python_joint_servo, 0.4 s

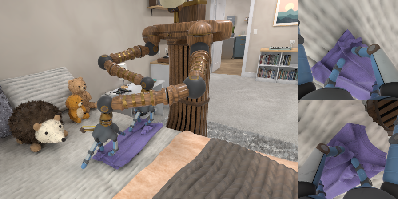R joints 6 86 -105 108 80 -89 -5, 494 100 38, 7 -20 -98, -32 93 -21, 34, tips 0 -27 179, 144 0 159, 0 27 179, -146 0 157. L joints 38 76 -91 76 83 -76 146, 821 198 35, 7 -20 -98, 31 -93 21, 34, tips 0 27 179, 146 0 158, 0 -27 179, -146 0 157. Torso joints 257. Base. Camera 1109 952 618, -58 -72 -37, -76 64 -7
right.servo_j([0.097, 1.495, -1.834, 1.885, 1.391, -1.555, -0.082])
right.gripper.move(0.034)
right.move_thumb(0.000, -0.027, 0.179)
right.move_index(0.144, 0.000, 0.159)
right.move_middle(0.000, 0.027, 0.179)
right.move_ring(-0.146, 0.000, 0.157)
left.servo_j([0.660, 1.332, -1.581, 1.318, 1.454, -1.324, 2.540])
left.gripper.move(0.034)
left.move_thumb(0.000, 0.027, 0.179)
left.move_index(0.146, 0.000, 0.158)
left.move_middle(0.000, -0.027, 0.179)
left.move_ring(-0.146, 0.000, 0.157)
torso.move(0.257)
base.move(0.000, 0.000, 0.000)

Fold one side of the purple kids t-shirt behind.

right.servo_j([0.098, 1.505, -1.822, 1.891, 1.403, -1.565, -0.081])
right.gripper.move(0.035)
right.move_index(0.146, 0.000, 0.158)
left.servo_j([0.663, 1.349, -1.584, 1.326, 1.470, -1.326, 2.545])
left.move_middle(0.000, -0.027, 0.178)
